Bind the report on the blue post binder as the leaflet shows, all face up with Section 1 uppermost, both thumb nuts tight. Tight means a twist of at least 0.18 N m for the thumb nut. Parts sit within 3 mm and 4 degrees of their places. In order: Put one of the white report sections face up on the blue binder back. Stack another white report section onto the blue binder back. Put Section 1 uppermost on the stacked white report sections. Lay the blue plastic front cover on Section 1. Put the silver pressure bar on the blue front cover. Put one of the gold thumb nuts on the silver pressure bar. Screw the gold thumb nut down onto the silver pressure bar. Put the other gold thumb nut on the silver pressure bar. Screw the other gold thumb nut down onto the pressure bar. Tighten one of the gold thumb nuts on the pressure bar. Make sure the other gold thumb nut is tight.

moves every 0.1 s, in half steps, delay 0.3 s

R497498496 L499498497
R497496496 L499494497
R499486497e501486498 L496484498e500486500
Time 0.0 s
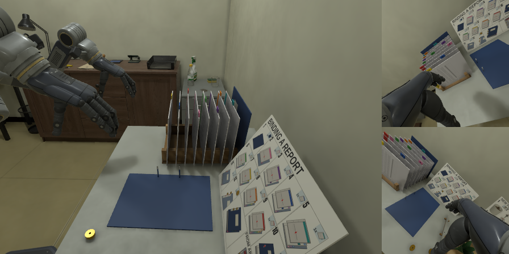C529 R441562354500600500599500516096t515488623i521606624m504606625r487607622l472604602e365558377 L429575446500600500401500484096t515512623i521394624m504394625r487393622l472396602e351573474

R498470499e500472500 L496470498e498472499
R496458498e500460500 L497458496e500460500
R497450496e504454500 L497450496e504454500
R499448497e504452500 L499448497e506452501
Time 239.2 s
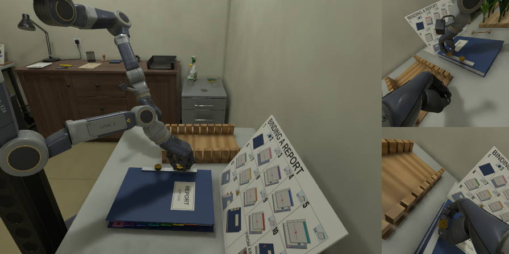C529 R489627406499600501600501496017t515530624i524563625m507562625r491541557l479540552e400578356 L453618452480596479413493549000t515458624i522449626m504451625r488449622l472447609e413520531

R500498500497604501500
R500498500499598502500
R500498500499580502500
R500496500499558502500
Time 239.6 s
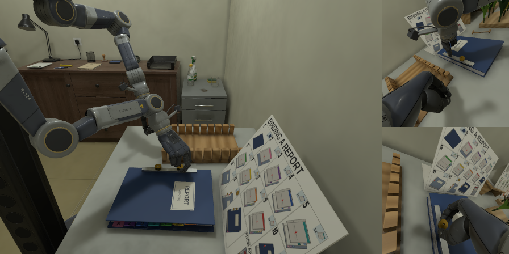C529 R489627406501600501561500421017t515530624i524562625m507562625r490543556l478542551e417572370 L453618452480596479413493549000t515458624i522449626m504451625r488449622l472447609e413520531

R498496499499536502500
R498498499500518500500
R498498499500508500500
hold
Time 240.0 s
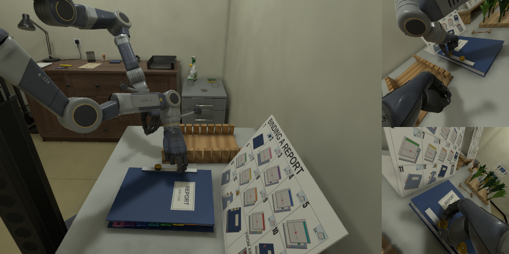C529 R489627406500600500519500402017t515530624i523563625m507562625r490543556l478542550e426564381 L453618452480596479413493549000t515458624i522449626m504451625r488449622l472447609e413520531

hold
Rt502514496i499495498m499494497
R501498498499498502500t501504499i500498499m500498499
R501498498499492502500t500499500i500501500m500501500
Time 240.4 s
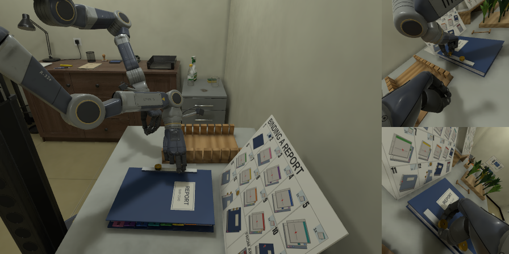C529 R489627406501600500516500401017t515530624i523563625m507562625r490543556l478542550e426563382 L453618452480596479413493549000t515458624i522449626m504451625r488449622l472447609e413520531

R498498499502484501500t500498500i500502500m501502500
R498498499502470501500t501497500i500504500m500503500
R498500499499452502500t501496500i500505500m500505500
R498500499500428500500t500491500i500510501m500512500r500499502l500499501
R496500498500406500500t500493500m500510500r500498506l501498505
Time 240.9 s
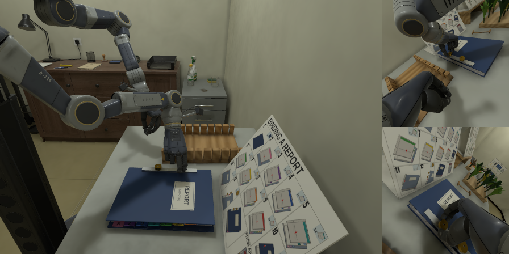C529 R490627406500600500524500403022t515527624i524564625m507564625r490543556l478542550e424566379 L453618452480596479413493549000t515458624i522449626m504451625r488449622l472447609e413520531

R495498497500398500500m500505500r500499504l501497505
R496498498500398500500r500499506l501499505
R497500501501400498500r500499505l500500504
R498500499501404498500l500500503e447514460
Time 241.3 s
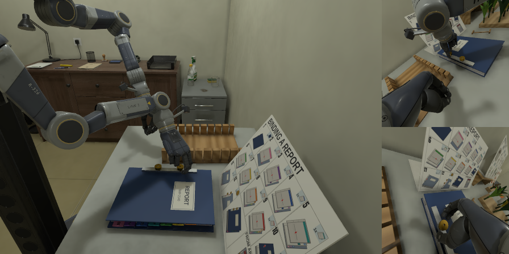C529 R490627406499600500575500434041t515519624i524574626m506575625r490541560l478540554e412575365 L453618452480596479413493549000t515458624i522449626m504451625r488449622l472447609e413520531

R498500499501410498500
R499500497500416500500r500500501l500500501
R499500497500418500500
R501500498502416501500
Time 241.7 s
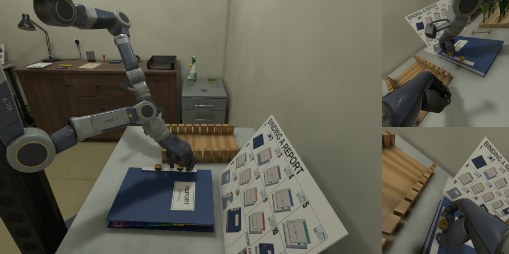C529 R489627406500600500600500495042t515518624i524575626m506575625r490540565l478539558e401578358 L453618452480596479413493549000t515458624i522449626m504451625r488449622l472447609e413520531

R499500497502416501500e542486468
R499500497502412501500
R499500497502406501500t500502500i500497500m500499500
R499498497502400501500t500505500i500494500m500496500
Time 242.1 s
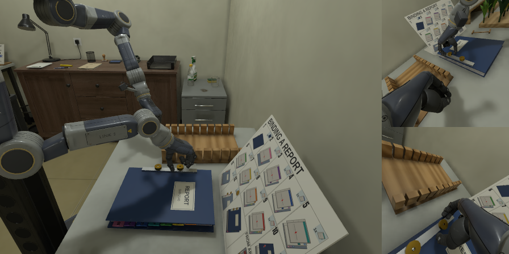C529 R490627406500600499583501556042t515518624i524575626m506575625r490540566l478539559e401578353 L453618452480596479413493549000t515458624i522449626m504451625r488449622l472447609e413520531

R498498499501398503500i500494500m500496500
R498496499501412503500t500505500m500496500
R498496499502434501500t500501500m500499500
R498496499502458501500t500507499i500496499m500497500r500500499l501500499
